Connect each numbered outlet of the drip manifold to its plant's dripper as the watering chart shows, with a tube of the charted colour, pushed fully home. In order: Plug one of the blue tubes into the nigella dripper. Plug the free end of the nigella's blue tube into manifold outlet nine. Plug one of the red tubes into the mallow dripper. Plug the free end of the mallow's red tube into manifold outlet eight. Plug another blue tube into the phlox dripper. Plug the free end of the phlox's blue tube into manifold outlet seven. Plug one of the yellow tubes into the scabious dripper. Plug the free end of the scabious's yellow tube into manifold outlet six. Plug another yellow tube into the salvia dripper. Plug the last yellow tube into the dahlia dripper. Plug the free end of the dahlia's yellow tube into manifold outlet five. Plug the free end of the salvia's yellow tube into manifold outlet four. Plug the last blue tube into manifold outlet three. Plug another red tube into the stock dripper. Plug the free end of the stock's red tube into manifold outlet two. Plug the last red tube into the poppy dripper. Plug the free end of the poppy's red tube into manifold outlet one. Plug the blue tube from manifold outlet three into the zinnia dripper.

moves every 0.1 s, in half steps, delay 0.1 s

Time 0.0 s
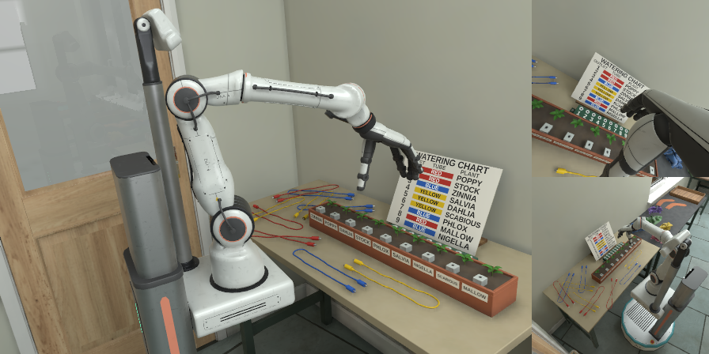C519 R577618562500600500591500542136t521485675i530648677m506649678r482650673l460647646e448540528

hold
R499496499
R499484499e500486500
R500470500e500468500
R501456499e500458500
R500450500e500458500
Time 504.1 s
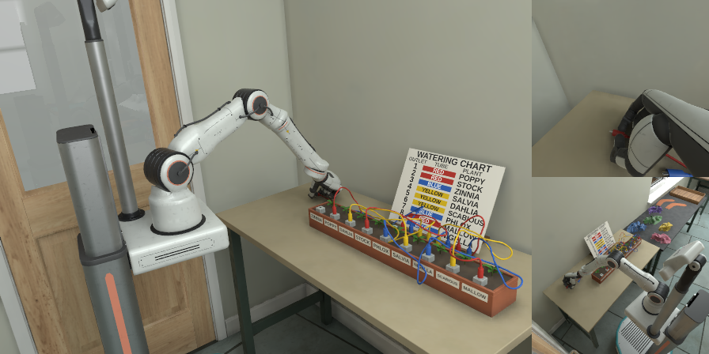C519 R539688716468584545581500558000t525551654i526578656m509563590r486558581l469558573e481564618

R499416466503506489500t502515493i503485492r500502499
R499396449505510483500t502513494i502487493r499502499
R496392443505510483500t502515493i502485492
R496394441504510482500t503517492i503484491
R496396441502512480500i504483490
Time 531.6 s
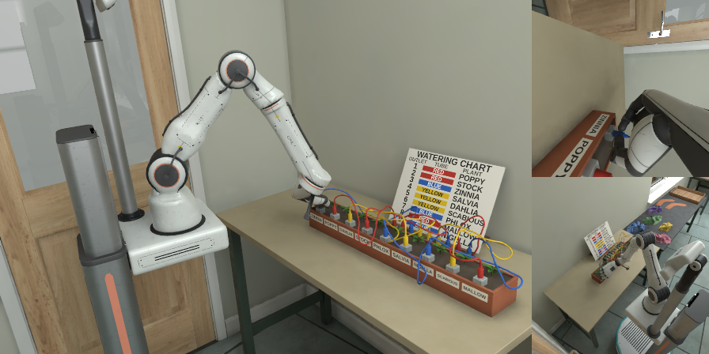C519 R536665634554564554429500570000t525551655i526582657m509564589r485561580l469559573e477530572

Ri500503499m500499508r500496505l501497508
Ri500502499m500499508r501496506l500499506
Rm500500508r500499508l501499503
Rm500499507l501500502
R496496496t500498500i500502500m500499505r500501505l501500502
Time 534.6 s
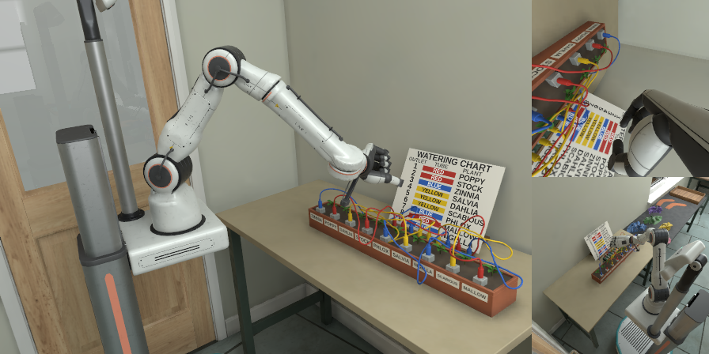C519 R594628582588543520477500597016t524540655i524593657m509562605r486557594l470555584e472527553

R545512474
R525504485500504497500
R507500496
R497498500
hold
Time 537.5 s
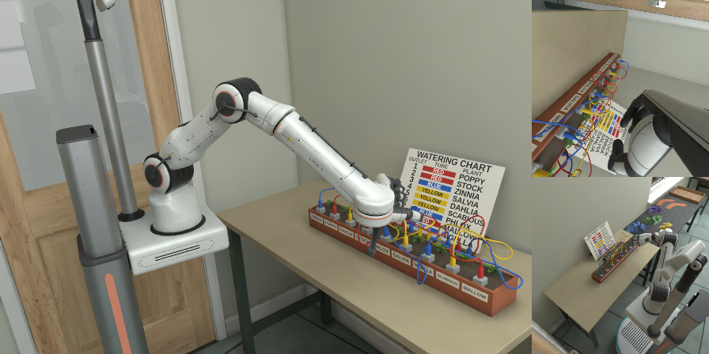C519 R587632533582541539457500590016t524540655i524593657m509562605r486557594l470555584e478543525

R434436459
R436436457
R440440461
R451450470
R461460477
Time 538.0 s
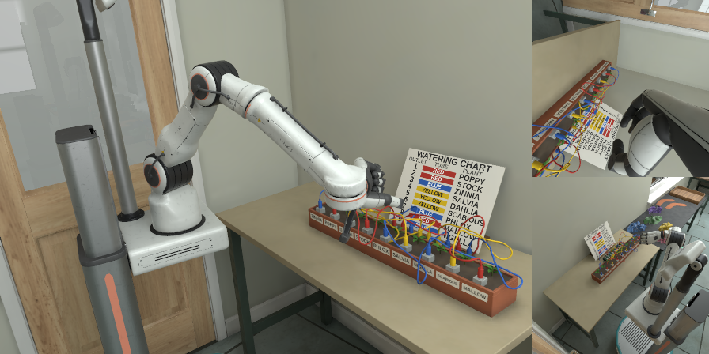C519 R570616522583541538458500591016t524540655i524593657m509562605r486557594l470555584e465532525

R477476486
hold
hold
hold
hold
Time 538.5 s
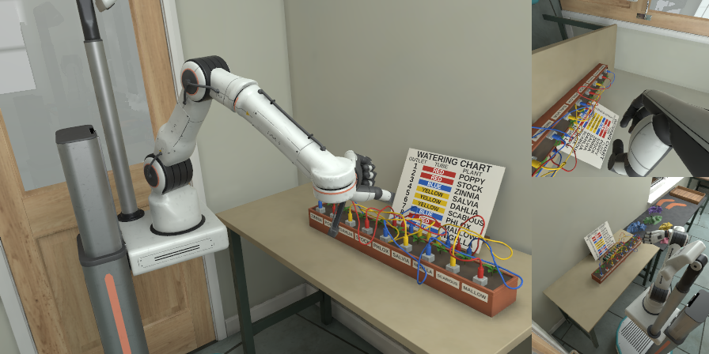C519 R565611518582541539457500590016t524540655i524593657m509562605r486557594l470555584e462530525

hold
hold
hold
hold
hold
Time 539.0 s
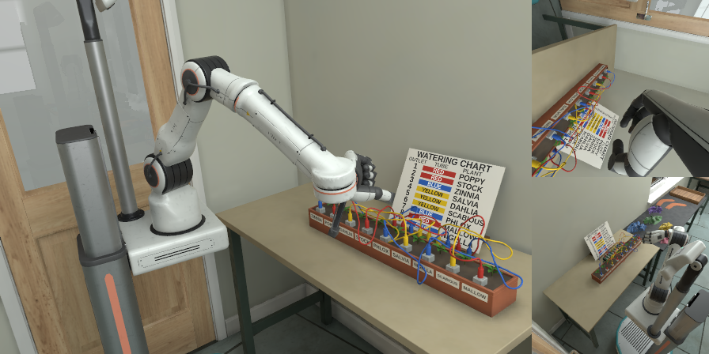C519 R565611518582541539457500590016t524540655i524593657m509562605r486557594l470555584e462530525

hold
hold
hold
hold
hold
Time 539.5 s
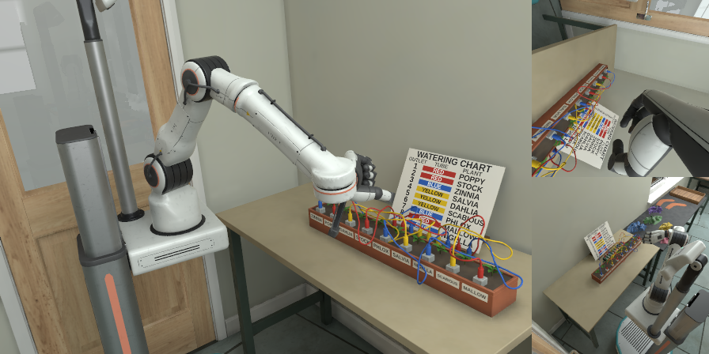C519 R565611518582541539457500590016t524540655i524593657m509562605r486557594l470555584e462530525

done
